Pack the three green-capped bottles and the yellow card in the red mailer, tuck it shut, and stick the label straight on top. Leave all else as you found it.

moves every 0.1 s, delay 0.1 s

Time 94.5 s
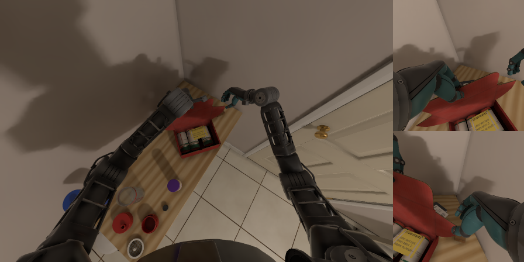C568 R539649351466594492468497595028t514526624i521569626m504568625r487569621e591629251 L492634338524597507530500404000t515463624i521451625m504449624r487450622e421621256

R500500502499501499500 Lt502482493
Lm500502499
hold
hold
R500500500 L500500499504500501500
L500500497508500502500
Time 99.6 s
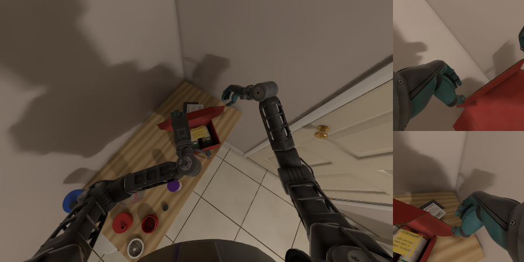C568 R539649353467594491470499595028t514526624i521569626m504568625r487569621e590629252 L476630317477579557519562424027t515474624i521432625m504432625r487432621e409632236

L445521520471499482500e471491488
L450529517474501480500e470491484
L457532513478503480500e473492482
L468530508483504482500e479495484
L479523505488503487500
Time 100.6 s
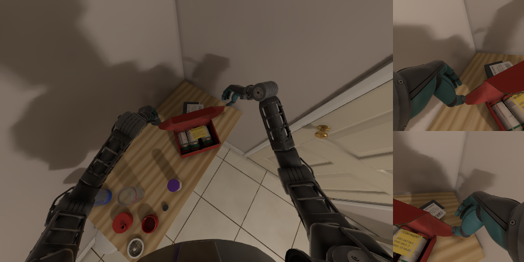C568 R539649353467594491470499595028t514526624i521569626m504568625r487569621e591629252 L448648324517598506529501404027t515474624i521432625m504432625r487432621e394627227

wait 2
R499503498 L501504499
R498508497501500501500t501501500i500498500m500499500r500499500 L502508498501500501500r500501500
R496515495502501501500 L504515496t501496500i500503500m500501500
R494519495502501501500r500497500 L505520497t500497500m500503500r500503500
R492521495t500506499i499496499m500499500 L505523499501500500500t501496500m500501500
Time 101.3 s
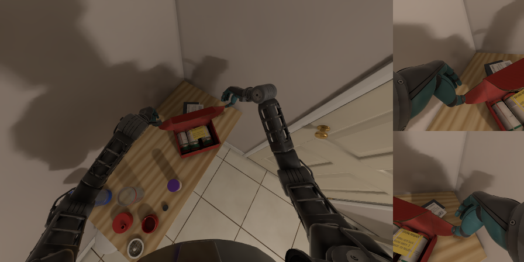C568 R538653351467594492471497596026t515526624i521567626m504567625r487568621e590631248 L449652323516599507529502404025t515472624i521433625m504432625r487433621e394629225

R492521497t500503500i500497500m500497500r500497500 L503522501t500499500i500502500m500503500
R494517498t500505499i500496499m500498500 L503518501t500496499i500503499m500501499
R496512499500501500500t500502500i500496500m500495500r500496500 L502512501t500497500i500504500m500504500r500504500
R498505500t500503500i500495500m500495500r500496500 L501505501i500504500m500504500
Ri500496500m500495500r500496500 Lr500504500
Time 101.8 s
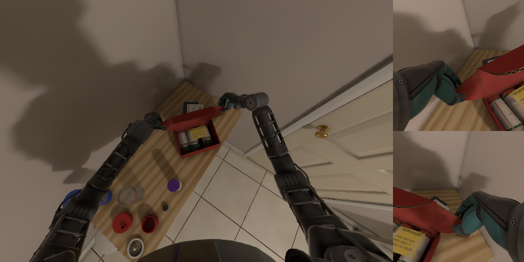C568 R535661350466594493472497596016t515531624i521562625m504563625r487563621e588633246 L450661324516598508529503404016t515468624i521438625m504436625r487437621e396631223

Rt500503501i500495500m500495500r500496500 Lt500498500i500504500m500504500r500504500
R500500500t500503500i500495500m500495500r500496500 L500500500t500497500i500504500m500504500r500504500
Rt500504500i500495500m500495500r500496500 Li500504500m500504500r500504500
Rt500505500i500494500m500495500r500496500 Lt500497500i500505500m500504500r500504500
Ri500495500m500495500r500496500 Lt500497500i500505500m500504500r500504500
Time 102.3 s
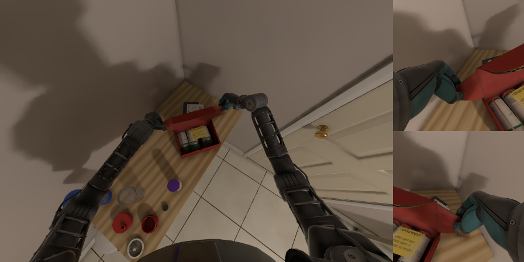C568 R535661350466594493472497596005t515536624i521554626m504556626r487557621e588633246 L450661324515598508529503404007t515465624i521443625m504442625r487443621e396631223

Rt500504500m500495500r500495500 Lt500497500i500505500m500505500r500504500
Rt500504498i500497498m500499499r500492500 Lt499497500i500504500m500505500r500504500
Rt501511496i499494497m500498498 Lt500501500i500501499m500499500r500506500
Rt501517493i499491496m500497497 Lt500494498i500504498m500500499
Rt502517493i499490496 Lt501487495i500507496m500502498
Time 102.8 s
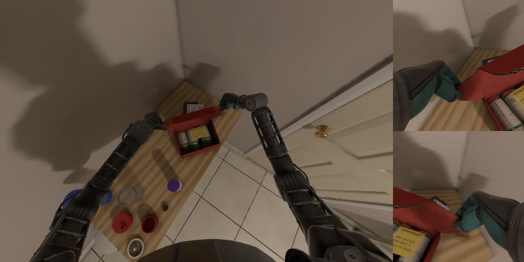C568 R535661350466594493472497596000t515538624i521552625m504553625r487549622e588633246 L450661324515598508529503404002t515464624i521447626m504446625r487450621e396631223

Rm501496498 Lt502484494i499510496m500504498
Rm501495498 L500500500500499500500
R500499498500504501500 L500499499501496498500t501486495
R501500496500509502500 L501499496502491496500i500510496
R501501492500517503500r501497499 L502500492504483494500
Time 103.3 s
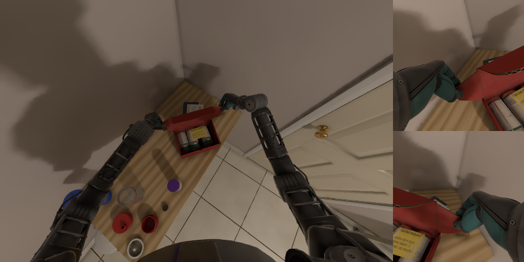C568 R535661350465593495477496597000t516539624i522552625m504553625r487548622e588634244 L450661323517598510535504406000t515461623i520448625m504447624r487452621e397632221

R502501488499524504500 L504501490505477491500
R502501485499529506500 L506501487507472489500e522516481
R500501484499531507500 L507501486508470488500e526517479
R498501483500532507500r501495497 L510501486510470488500t503487495m501506497e530517478
R496502482501531507500e476514469 L512502487512470489500e535517478
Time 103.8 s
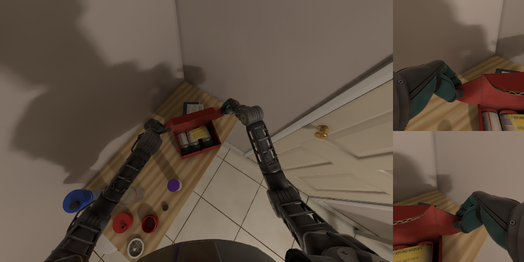C568 R536661344458590514525497597000t515538624i521551625m504553625r487550623e580643229 L452661318524592532573504432000t514460623i522448625m504445625r487452621e408640212

R494502482501531507500e485509474 L515502487513470490500e538516480
R492502482502529506500t502513496i499494498m500497499r501496498e491506480 L517502488514471490500e540514482
R491502483502524505500t500504499i500498499m500499500r500499500e493504484 L517502489513474492500e537511486
R491502483502518505500t500499500i500501500m500501500r500502501e498502488 L517503490511480494500t503490497i499508497m500506498e530507490
R492501485t500496500i500503500m500504500r500504501e506500492 L518502491508488497500t501497499i499503499m500502499r500499501e514503497
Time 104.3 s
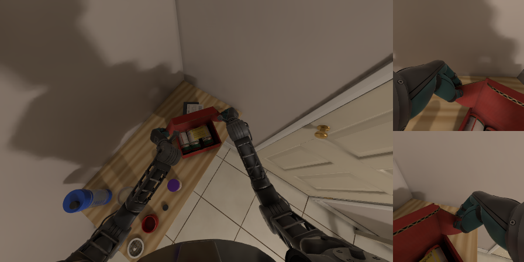C568 R533662336461585536564498577000t515538624i522553626m504553625r487549622e575645219 L459662313515579560596503472000t515460623i522448625m505444625r488454620e425646204

R491502485500502502500t500499500i500498499m500500499r500502501e509499493 L517502492505496498500t499501500i500499500m500499500r500498501e499500503
R490501486500496500500t500498500i500499499m500501500r500503500 L517502494502502499500t499504500i500498500m500497500r500496500e494499504
R488501487500493500500t500494500i500504499m500506500r500509500 L517502495501506499500t499501500i500502499m500500499r499498501
R488501488500491500500t500495500i500510499m500508500r500513499 L519501497500509500500t500503500i500502498m500499499r499496501
R487500489500490500500i499507498r501507499 L519501499500511500500t500506500i500497498m500496499r499489501
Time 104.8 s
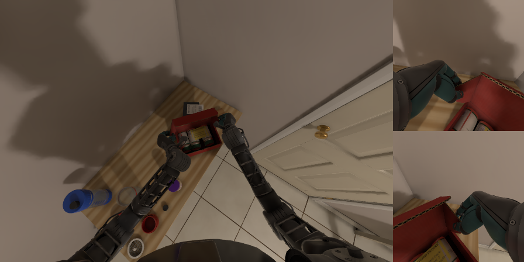C568 R528662329458584534560498580015t515532624i522563626m504560625r487558622e580645216 L467663310517576563596502471005t514462623i523441627m505442625r487453620e424646204

R486500491500489500500t500496500i499506498m500506500r501508500 L519500501500512500500t500509501i500490499m500492500r499483501
R486500493500488500500t500494500i498504498m500506500r500507500 L517500501500512500500t500507501i499493499m500495501r500489500
R487500494500488500500i499503498m500506500r500507500 L515500503500513501500t501508501i499492498m499494501r501490501
R487500495500488500500t500494500i499502498m500506500r500506500 L514500504500513501500t501507500i498494498m499495500r501490501
R487500497500488500500i500500499 L512500504500513500500t501506500i498494498m500494500r500491501
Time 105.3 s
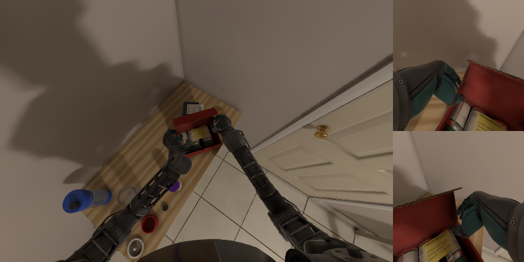C568 R521662325452584525543498590032t515526624i520575624m504569625r487569621e584644216 L475663310529576558587503451028t515473624i521427624m504433625r488434621e421645205

R489500498500489499500t500496500i500499500m500503500r500503500 L511500504500511500500t500505500i499497499m500495500r500493501e489497507
R492500499501492500500i501498501 L508500504500508500500i499500500r500497500
R495500499501495500500i501497501 L506500503500506500500i500503501m500499500
R498500500500497500500i501497501 Li500505501
Ri501497501 L501500501i501506501
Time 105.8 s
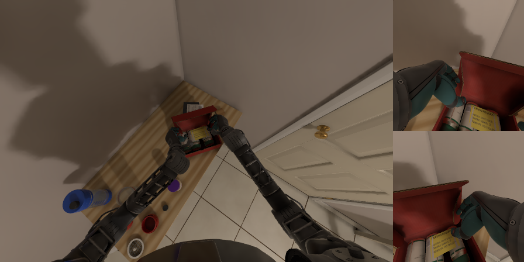C568 R518662324450584520532497595036t515522624i520574625m504572625r487572621e587643219 L479663312536576553580503441037t515478624i519423625m504428625r488428621e418644207

Ri501497501 Li501506500
Li501506500
Ri501497500 Li501505500
R503500501500501500500i501498500 L497500499499500500500i501504500
R509499503499502499500 L492499497498498501500i502503500
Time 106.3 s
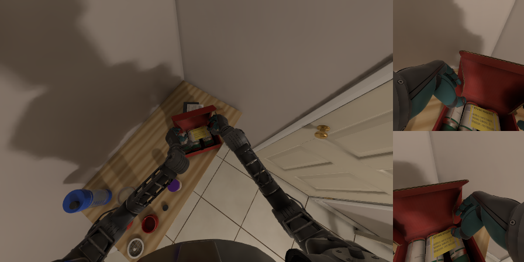C568 R518662324450585519532497595035t515522624i521571625m504572625r487572621e587643219 L479663312536577553580503441034t515478624i520429625m504428625r488428621e418644207

R519499506498503497500 L482498495496496502500
R530498510497505494500e512494508 L472497492493494503500i501501500
R539498514496506492500t500499500i500502500m500501500r500501500 L463496491489493506500t500501500i500499500m500499500r500499500
R543497518495507491500i500503500 L458496493485493508500i500497500e490496507
R541497523495505490500t500497500i499504500m500503500r500503500 L457496500483497510500t500503500i500495500m500497500r500497500e487495515
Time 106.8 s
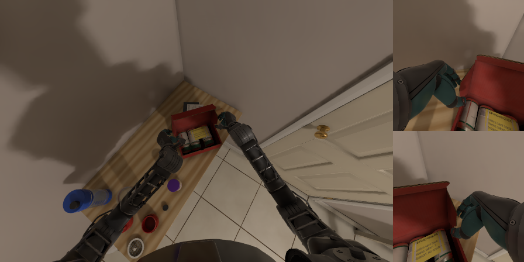C568 R534662329461590518540499592036t515521624i522571625m504572625r487573621e592640223 L464662308526586544586501449035t515479624i522430625m504427625r487427621e414643207

R535498529496500490500m500502500 L458497509484503510500e482492519
R525499534497491493500t500497500i500504500m500503500r500504500 L464498517489512508500t500504500i499495500m500496500r500496500
R515500538498482496500i500503500 L471500523494520504500m500498500
R505500534499474500500t500497500i500503500m500503500r500503500 L482500523499527500500t500503500m500498500r500497500
R497499525500469504500 L493499521502531496500i500499500
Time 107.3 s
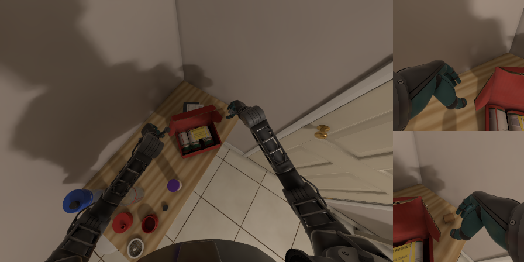C568 R545661346468594507521500598044t515518624i521576625m504576625r487577621e598633238 L447661315523594524571500430044t515483624i521423625m504424625r487423621e401637213

R491500514500467507500i500502500m500502500 L503501515503533494500i500498500m500498500
R487500507499465509500i500501500 L508501512504534492500e467477501
R484500503499465510500t500498500i500501500m500501500r500501500 L511501510504534491500t500501500r500499500
R484500503499467510500i500501500 L510500510504532492500
R486501501499472508500 L509501508503526493500
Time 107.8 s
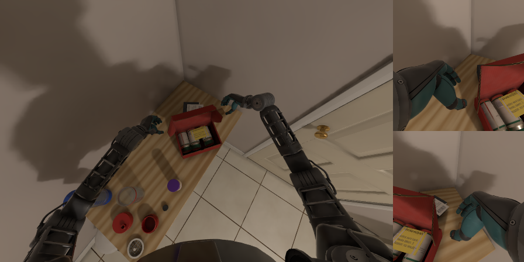C568 R539661349458589483463501593048t515515624i521578625m504578625r487579621e599625250 L451661321544589509521500402048t515484624i521422625m504422625r487421621e386626215

R490500501500479506500 L507501506502519494500
R494500500500487503500 L505501503501511496500
L502500501501505498500
R499500500500499500500 L501500500
L500500500500500500500
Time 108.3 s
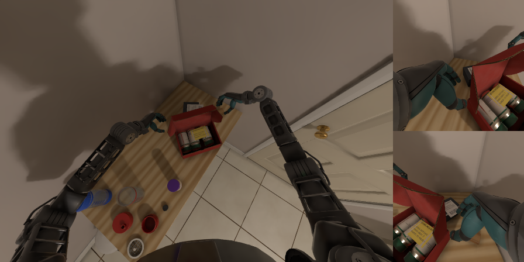C568 R536661349458587473445499583049t514515624i521579625m504579625r487579621e595623256 L453661323550587503503501400048t515484624i521422625m504422625r487421621e384622218

hold
L501500500
R497500500499500500500 L503500501499500500500
R494500500497500499500 L505500502497500499500
R489500498497500499500 L508499504497500499500
R487500496497500499500 L510499503497500499500
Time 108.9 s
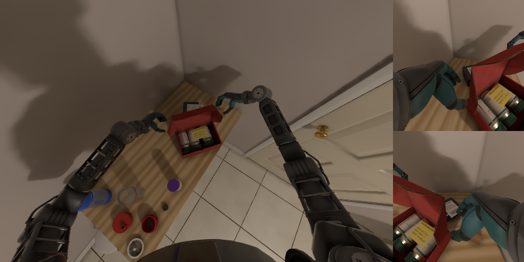C568 R535661349458586472445501583049t514515624i521579625m504579625r487579621e594623257 L454661323550586500503499400048t514485624i521422625m504422625r487421621e385623220

R486501493 L513500502
R486499492 L514500502
R486499493 L515500502
R487500493 L515500502
R487500494 L515500502t501501500
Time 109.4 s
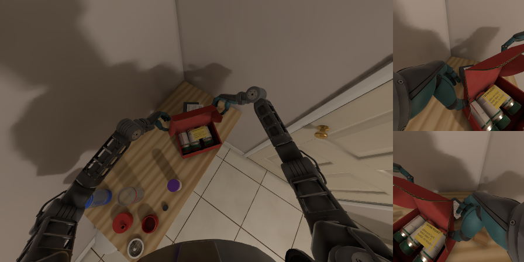C568 R528661346459586470445503583050t514514624i521579625m504579625r487579621e593624256 L461661324551586499503497400048t514485624i521422625m504422625r487421621e389626223

R488500494t501502500i500499500 L515500502t501500500
R489500493501500500500t501502501 L515501500502500501500
R492501491504500501500 L514501498504499501500t502499501
R497504487508500502500 L512503490508499502500
R502506482511500503500 L510506484511500504500
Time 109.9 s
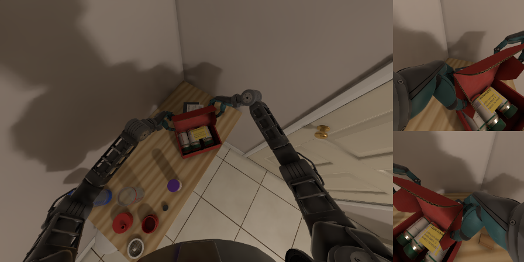C568 R522661342458587473445499583049t514515625i521578625m504579625r487579621e594627252 L468661325550587502503500400049t514485624i521421625m504422625r487421621e393629222

R505508478514500505500t502501500 L509508479514500505500
R507509477516500506500 L508509477516500505500i500501500
R507511476517500506500 L508511477517500505500
R507513477517500506500 L508513477517500505500
R507515478517500506500 L507515479518500505500t502500499
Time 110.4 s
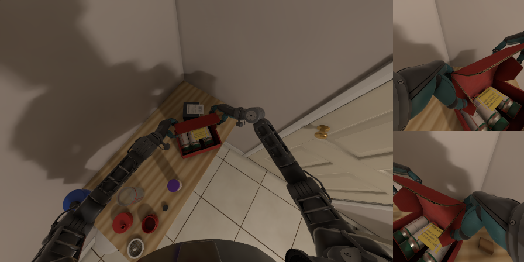C568 R525665332451587496445473579048t515516625i521578625m504579625r487579621e601633233 L472665315542587525502526404048t515484625i521421625m504422625r487421621e396634206

R507517479516500505500t501500499 L506516480518499505500
R506518480516500505500 L506518482517499505500i500502500
R506519483516500505500 L506519483516500505500i500503500
R506519485515499503500 L504519485514502507500
R505517488513497500500 L502517487511504510500
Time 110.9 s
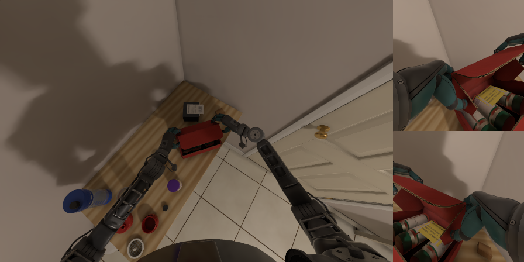C568 R528673324443580520449447567049t515516624i521580626m504579625r487579621e600638215 L475673306535580549497553415049t515485624i521421625m504422625r487421621e410640184

R505511494509494495500i500497499 L501512491505507513500e489496501
R504505499505491490500 L501507494499510516500t501498501e462488525
R505498504501488487500t502500501i500496500 L499505496494511517500e452483539
R506494507498488486500 L500506494490510516500e460482540
R508491509494489487500t501500500i500499500 L501510492488507513500t500499500i501503501e473486534
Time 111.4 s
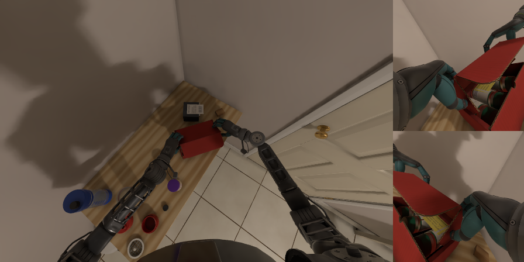C568 R531676322451585521433448553048t516515624i521577625m504579625r487579621e603635220 L475678303522586547472552419048t516484625i521421625m504422625r487421621e397635194

R507490510492491490500t499500500i500501500 L502511492488504509500t499501500e484490527
R507491510491493493500i500502500 L502512492488502505500i500504500
R505493509492494495500 L502512493489502502500
R504495507493496497500 L501510495491501500500i500504499
R502496504495498498500 L501507496493501499500i500505499
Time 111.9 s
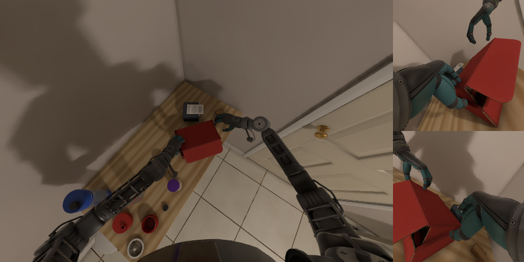C568 R534673326462593504420465548048t516515624i521578625m504579625r487579621e606630233 L475684299514595529462532413048t515484625i521420626m504422625r487421621e391632203

R501499501 L501504497i500505499
R500499500
Li500505500
hold
hold
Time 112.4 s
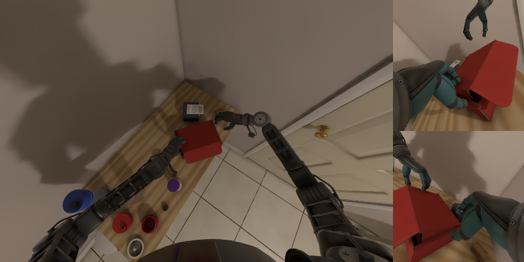C568 R535672327464593500419468549048t515515624i521578625m504579625r487579621e606629235 L475685298515596524462528412048t515484625i521422626m504422625r487421621e391631205

R497494501500501497500t500499500i500501500 L498498500
R494486503501503494500t500497500i500503500m500502500r500502500 L495495501
R489474505501507489500 L489491502i500504499
R483466504501511485500t500496500i500505500m500505500r500505500 L483487505499501500500i500501499
R475460500501515481500 L475486510497501500500
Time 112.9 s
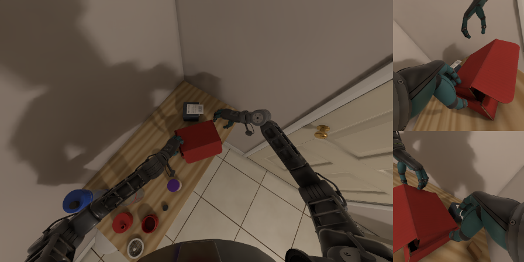C568 R531663329477597504420479556054t515512624i521581625m504581625r487581621e608626238 L471682298515596524462528412046t515485625i521425625m504422625r487421621e387628205

R468460494500519479500t500495500i500505500m500505500r500506500 L470485518496502501500t500502500i500497500m500499500r500499500
R464467485499522480500m500504500 L469489528493504502500
R461478477498524483500t500495500i500505500m500505500r500505500 L473494538491507503500t500502500i500495501m500498500r500498500
R461492469496525489500t500496500 L483499549489511505500
R462502464493524494500t500495500i500505500m500504500r500504500 L497504554489515505500t500502499i500496500m500498500r500498500
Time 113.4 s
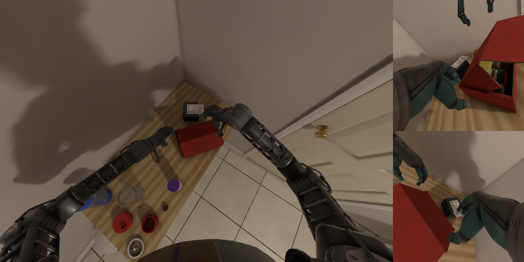C568 R514649320508600503443502582067t515506624i521588625m504588625r487589622e595629248 L458678314512599510453515413051t515486625i521421626m504420625r487419621e379616222

R468511465491521499500i500503500m500503500 L515508555490519505500
R473514471491518502500t500497500i500503500m500503500r500503500 L527512551492523505500
R482514479492513503500 L538516543495527505500t500501500m500499500
R488511486494509503500 L543520535498528504500
R495506493 L542522524501526503500
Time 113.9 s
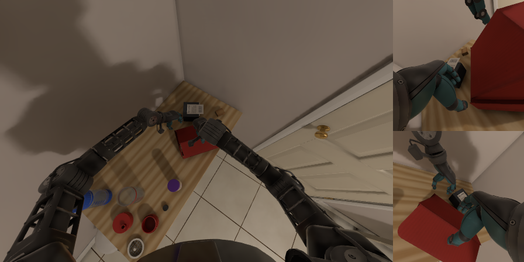C568 R502655306505599488468513594075t515502624i521592625m504592625r487592622e581636245 L471684337503600495421499438055t515488624i521418625m504418625r487418621e402614253

L536521515503522502500
L525518507505517501500
L516513502504511501500
L507508499503505501500
hold
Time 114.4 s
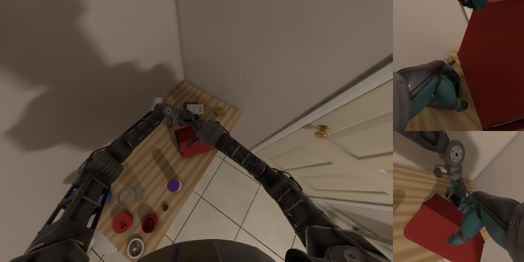C568 R502656305504599487469514594075t515502624i521592625m504592625r487592622e580636245 L483692341500600499408499461055t515488624i521418625m504418625r487418621e418616260

hold
hold
hold
R500505500498500500500 L500503499
R500510499497500499500 L500506499
R500516499496501499500 L500511497
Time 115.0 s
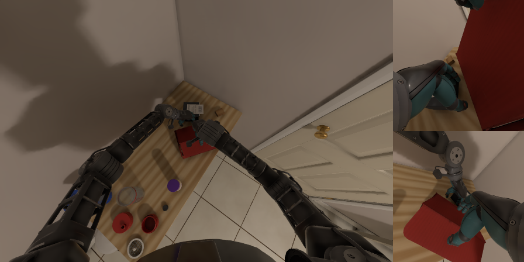C568 R502657305505599485469516594075t515502624i521592625m504592625r487592622e580637244 L483693340500600500408499461055t515488624i521418625m504418625r487418621e418617259

R500521499496501499500 L501513496
R500523500498500500500 L501513495
R499523500503500501500 L502510495
R499521502510500503500 L501507495
R499520504514501504500 L501504496
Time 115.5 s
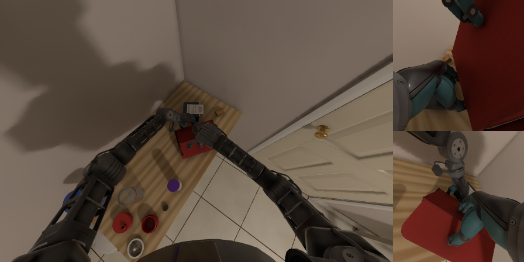C568 R501668306504599487470513594077t515500624i521592625m504592625r487592622e582638240 L484699338500600500408500461055t515488624i521418625m504418625r487418621e420619258

R498519507513500504500
R497519510511500504500
R496520511508500503500t500505501
R497520510506500502500t500507501
R499518506507500502500t500509501
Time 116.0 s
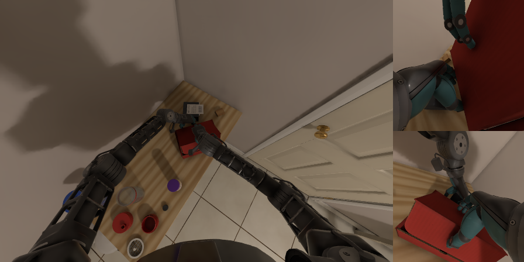C568 R500678310499600504469496595082t514495624i521592625m504592625r487592622e584640235 L484699338500600500408499461055t514488624i521418625m504418625r487418621e420619258

R501517500510501503500t501511501
R502514494510501503500t501512501 Lt502500501
R502509494508500503500t501512501 Li500500501
R501504497t501512501
Lt503499500
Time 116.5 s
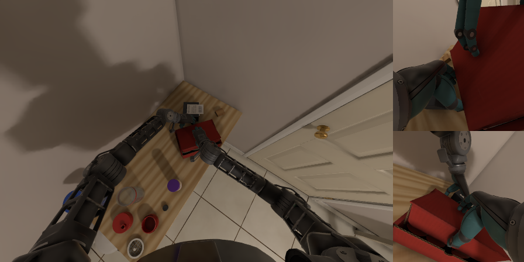C568 R500683309494598516470483594078t514500624i521593625m504593625r487592622e587641228 L484699338500600500408499461056t514489625i521417626m504418625r487418621e420619258

Rt501511501 Lt502499500
Rt502511501i500499500m500498500 Lt502495500i500503500m500502500
Rm500497500 Lt501490499i500505499m500503499
Li500506499
Lm500501500
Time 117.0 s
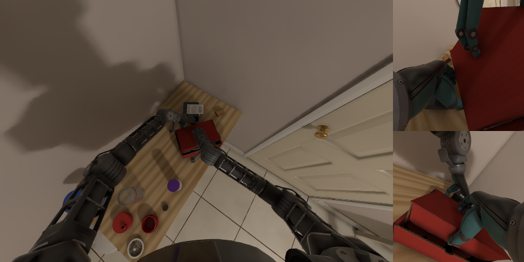C568 R500683309494598517470482594076t515502624i521592625m504593625r487592622e587641228 L484699338500600500408500461046t514482624i520421625m504421625r487418621e420619258

R500501500i499498501m500496501 Lt501499500i501501500
R501502499 Lt501503500i501499500m500499500r500499500
R502503497i499498500 Lt501507500i501496500m500497500
R502504495t502507501i500499500m500497500r500501500 Lt501510500i501493500m500495500r500497500
R502505494t502506501i500499500 Lt501510500r500497500
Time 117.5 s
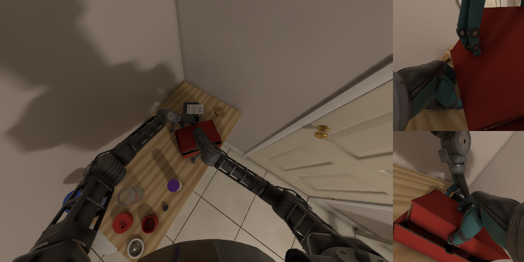C568 R501683308494598517469482593075t515504625i521593625m504595626r487593622e588641227 L484699338500600500408499461052t514486624i521419625m504418625r487417621e420619258

R503505493498500499500t502505501i500499500 Lt501508500i500494500
R503505493t502504501m500493500 Lt502506500
R503505492t500503500m500497500r500497500 Lt502504501
R503505492497501499500m500497500r500498500 Lt502503501m500498500r500499500
R503505492t500502500i500498500m500498500r500499500 Li500501500
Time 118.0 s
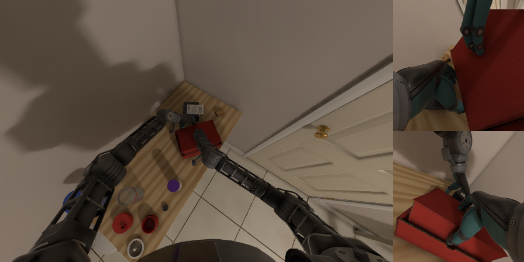C568 R502684305495598517469482593082t516501625i521596625m504599625r487592621e589641225 L484699338500600500408499461065t515495624i521413625m504415625r487415621e420619258

R502504493t500502500i500499500m500498500r500501500
R503504492497500499500t500501500 L500500499t501500500
R503503491 Lt500498500
R503502492497500499500t500498500i500500501m500499500r500502500
R503503492m500498501 Lt499497499
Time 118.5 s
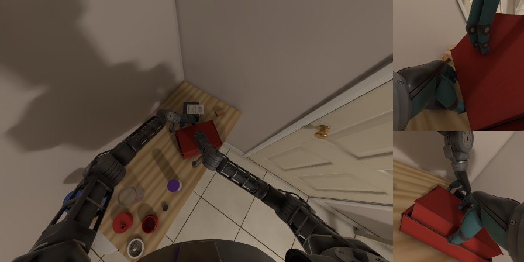C568 R503685303495599515469485594082t516503625i521598625m504601625r487594621e590641224 L484699338500600500408499461065t516494625i521414625m504414625r487414621e420619258

R503503492497500499500i500499501r500501500
R503504492i500496501m500496501 Lt499499500
R502503492497501499500m500495501
R502504492496501499500
R502504493i500497500m500494500
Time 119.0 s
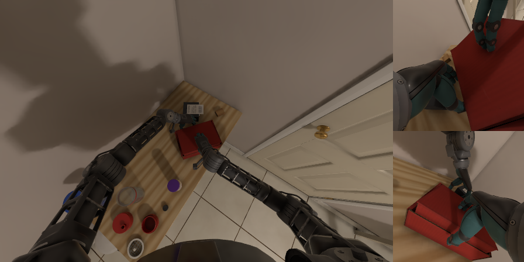C568 R504686300496599512469488594084t516501625i521598625m504602625r487595621e591641222 L484699338500600500408500461063t515492624i521414625m504414625r487414621e420619258

R502504494497500499500i500497500
R502504494497500499500
R502504493497500499500i500499500m500496501
R502505494497500499500i500501500
R502506494497500499500
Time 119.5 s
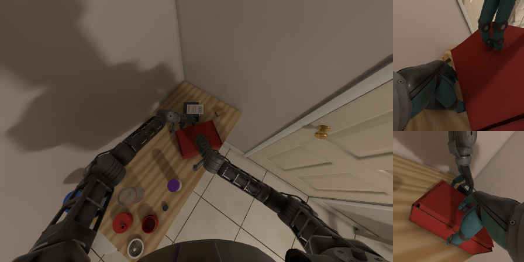C568 R504687297497600508469491595082t516501625i521595625m504600625r487595621e592641221 L484699338500600500408500461063t515492625i521414625m504414625r487414621e420619258

R502506495497500499500i500502500
R502505495497500500500
R502505496
R501505497
R501505498499500499500
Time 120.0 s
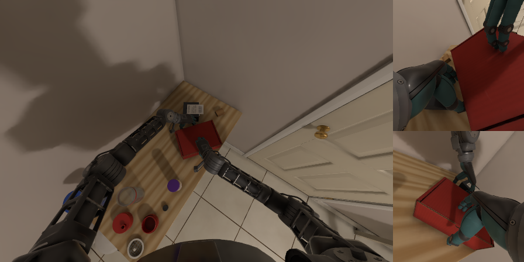C568 R505689295498600505469494595082t516501625i521597625m504599626r487595621e592641221 L484699338500600500408500461063t515492625i521414625m504414625r487414621e420619258

R500505499
R500505500
R501506499
R500500499500500500500m500499501
R500500499499500500500
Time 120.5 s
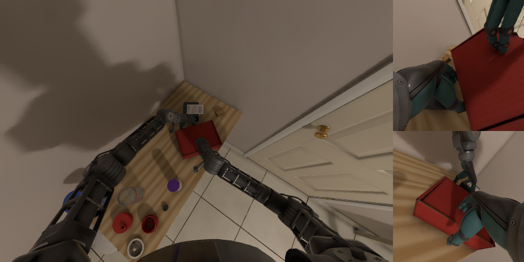C568 R505690295498600506469493595082t516501625i521597625m504598625r487595621e592641220 L484699338500600500408500461063t515492625i521414625m504414625r487414621e420619258

R500500500m500499501
Rm500501500
Rm500501500
Rm500502500
R500500500
R501496499499500500500m500502500 L499497501
R501491499t500501500i500499500 L499493503
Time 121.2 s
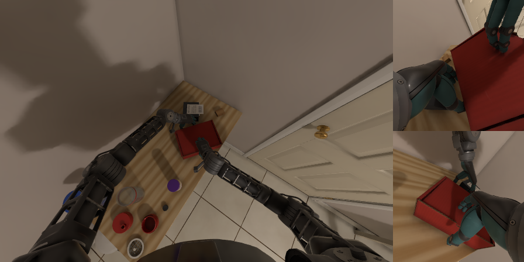C568 R505690295498600506469494595082t516501625i521597625m504598626r487595621e592641220 L484699338500600500408500461063t515492625i521414625m504414625r487414621e419619258

R502484501t500499500m500499500r500502500 L499485504
R502480503501498501500i500497500m500496499r501500500 L499478503i500501500r500501500
R503476509502495503500 L498469500t500496500i500503500m500501500
R504476515503493504500t499502500i500496500m500495500r500496500 L497463497t500497500m500503500r500503500
R505477523504492506500t499501500i500498500m500499500r500497500 L497458494500501500500t500496500i500503500m500502500
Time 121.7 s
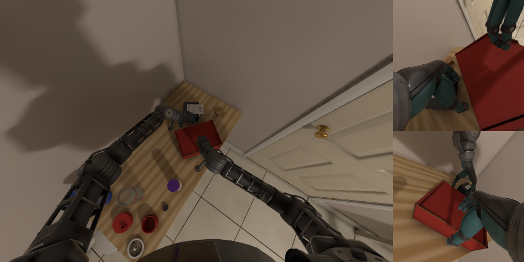C568 R506681297495600507465492593080t516500625i521594625m504596625r488595621e596639223 L483688338500600500408500461060t515491625i521416625m504414625r487415621e413615258

R505481528506490507500t500506500i500496500m500498500r500495500 L496457492i500504500m500503500r500504500
R506484531507488508500t500503499i500496500m500495500 L495458489500502499500t500497500i500502500m500501500r500503500e475486498
R507486533508488509500i500494500r500495500 L494458488501502499500t500492499i500505500m500502500r500505500
R507487533509488509500t500503499m500495500 L493458488502502500500t500496500m500505500
R507489533510488510500t500503500m500499500r500495500 L493459488502502500500t500496500i500505500r500505500
